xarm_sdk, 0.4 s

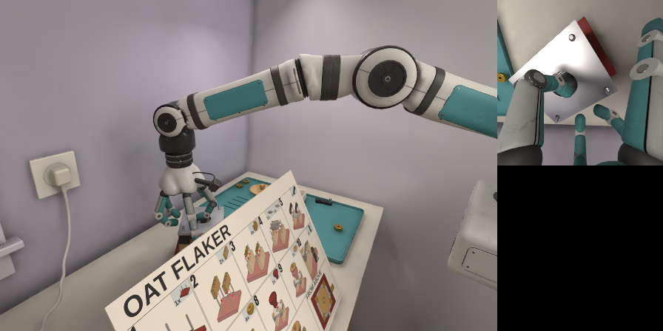R 664 386 886, -4 -5 -100, 67 74 -6, 44, tips 0 -30 133, 113 -37 129, 17 24 132, -17 24 133, -112 -36 130. Base. Camera 166 722 1259, 62 -70 -36, -73 -68 4
arm.set_servo_cartesian([664.3, 386.0, 885.7, -176.4, 0.0, 137.9])
arm.set_gripper_position(236)
arm.move_thumb(0.0, -30.1, 132.6)
arm.move_index(112.8, -36.8, 129.2)
arm.move_middle(17.5, 24.2, 132.3)
arm.move_ring(-17.4, 24.3, 132.6)
arm.move_little(-112.2, -36.4, 129.7)
base.move(0.0, 0.0, 0.0)

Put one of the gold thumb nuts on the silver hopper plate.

arm.set_servo_cartesian([665.1, 386.5, 919.3, -176.5, 0.0, 137.9])
arm.set_gripper_position(239)
arm.move_thumb(0.0, -30.0, 132.6)
arm.move_index(112.6, -36.8, 129.3)
arm.move_middle(17.7, 24.5, 132.2)
arm.move_ring(-18.0, 25.1, 132.8)
arm.move_little(-113.1, -36.6, 128.8)
base.move(0.1, 0.0, 0.0)
